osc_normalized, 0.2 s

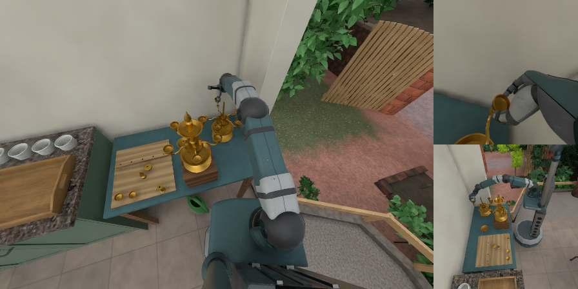R 815 210 256, -1 17 -99, 100 2 -1, 24, tips 15 20 124, 15 73 125, 6 45 63. Base. Head 3 56. Camera 11 177 895, 56 3 -83, 5 -100 0

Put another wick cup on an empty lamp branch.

[0.000, -0.002, -0.008, 0.000, 0.000, 0.000, 0.82, 0.000, 0.000, 0.000, 0.000, 0.000, 0.000, 0.000, 0.000, 0.000, 0.000, 0.000, 0.000, 0.000, 0.000]
